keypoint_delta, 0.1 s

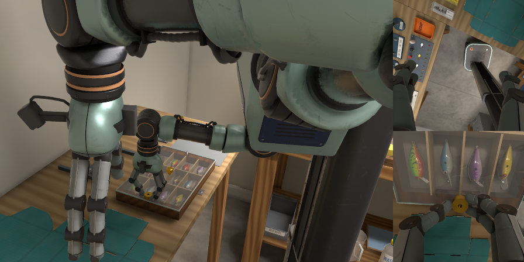R -101 709 933, 1 100 1, 96 0 -27, 20, tips 0 -19 145, 12 18 147, -12 18 147. L -95 303 374, 0 100 0, 4 0 100, 126, tips 0 75 145, 12 -74 147, -12 -74 147. Base. Camera 763, 3 46 89, 100 -7 0

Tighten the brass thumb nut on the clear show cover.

R499500501506500502495500497t500504499i500497500m500495498 L500500500500500500500500500 B500500500
